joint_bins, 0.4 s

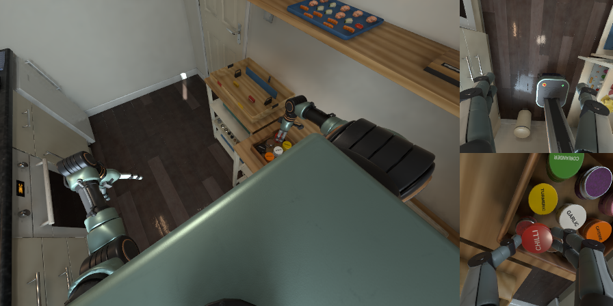R joints -8 53 75 56 -73 -133, 357 -579 950, -1 1 -100, -50 86 1, 46, tips 0 -32 145, 12 31 146, -12 32 146. L joints 24 0 77 0 -101 90, 545 237 1007, 0 0 -100, 0 -100 0, 126, tips 0 75 145, 12 -74 147, -12 -74 147. Torso joints 941. Base. Camera 107 -40 1684, 39 -28 -88, -58 -82 0

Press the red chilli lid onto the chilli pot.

148 118 111 116 121 81 64 128 128 128 128 128 128 128 128 128 128 128 129 128 128 128 255 128 128 128 128 128 128 128 128 128 128 128 128 128
